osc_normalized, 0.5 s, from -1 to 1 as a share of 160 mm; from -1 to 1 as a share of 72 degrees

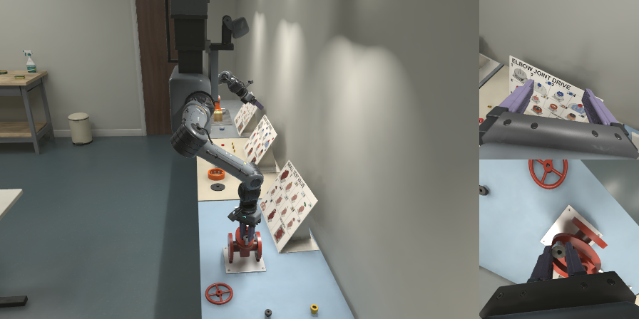R 227 -501 966, 0 0 -100, -78 62 0, 27. L 393 546 1209, 72 26 -64, 34 -94 0, 94. Base. Camera 71 -1687 1856, 9 90 -42, 100 -8 3

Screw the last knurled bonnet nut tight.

[0.000, 0.000, 0.000, 0.000, 0.000, -0.804, 1.00, 0.000, 0.000, 0.000, 0.000, 0.000, 0.000, -1.00, 0.000, 0.000, 0.000]
